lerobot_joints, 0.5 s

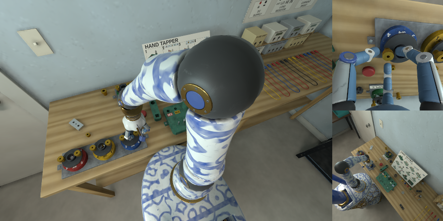R joints -13 2 13 138 5 35 -44, 331 145 84, 5 9 -99, 41 90 11, 36, tips 0 -27 146, 23 13 147, -22 13 147. Torso joints 522. Base. Head -22 55. Camera 8 124 676, 53 -21 -82, -37 -93 0
{"j1.pos": -12.6, "j2.pos": 1.9, "j3.pos": 12.8, "j4.pos": 137.8, "j5.pos": 5.5, "j6.pos": 35.3, "j7.pos": -44.5, "grip.pos": 26, "thumb_x.pos": 0.0, "thumb_y.pos": -26.7, "thumb_z.pos": 146.1, "index_x.pos": 22.6, "index_y.pos": 13.0, "index_z.pos": 146.8, "middle_x.pos": -22.4, "middle_y.pos": 13.0, "middle_z.pos": 146.7, "t1.pos": 522.1, "forward.pos": 0.0, "left.pos": 0.0, "turn_left.pos": 0.0, "pan.pos": -21.9, "tilt.pos": 55.0}

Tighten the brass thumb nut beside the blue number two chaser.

{"j1.pos": -13.5, "j2.pos": -2.7, "j3.pos": 16.0, "j4.pos": 134.5, "j5.pos": 1.9, "j6.pos": 41.7, "j7.pos": -12.4, "grip.pos": 25, "thumb_x.pos": 0.0, "thumb_y.pos": -25.7, "thumb_z.pos": 146.9, "index_x.pos": 22.6, "index_y.pos": 12.4, "index_z.pos": 146.8, "middle_x.pos": -22.3, "middle_y.pos": 12.8, "middle_z.pos": 146.9, "t1.pos": 522.1, "forward.pos": 0.0, "left.pos": 0.0, "turn_left.pos": 0.0, "pan.pos": -21.9, "tilt.pos": 55.0}
